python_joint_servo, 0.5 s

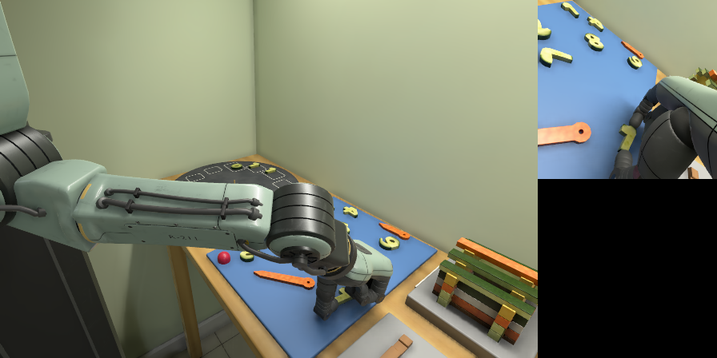R joints -13 -12 101 27 -61 -47, 430 179 865, 2 1 -100, 60 80 2, 21, tips 22 28 128, 23 85 130, 8 53 82, -14 49 73. Torso joints 827. Base. Camera 415 -185 1270, -28 85 -44, 95 32 0
arm.servo_j([-0.227, -0.202, 1.755, 0.469, -1.058, -0.825])
arm.gripper.move(0.021)
arm.move_thumb(0.022, 0.028, 0.128)
arm.move_index(0.023, 0.085, 0.130)
arm.move_middle(0.008, 0.053, 0.082)
arm.move_ring(-0.014, 0.049, 0.073)
torso.move(0.827)
base.move(0.000, 0.000, 0.000)

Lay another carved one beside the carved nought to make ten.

arm.servo_j([-0.228, -0.209, 1.841, 0.449, -1.129, -0.783])
arm.gripper.move(0.019)
arm.move_thumb(0.022, 0.030, 0.128)
arm.move_index(0.022, 0.082, 0.129)
arm.move_ring(-0.014, 0.050, 0.072)
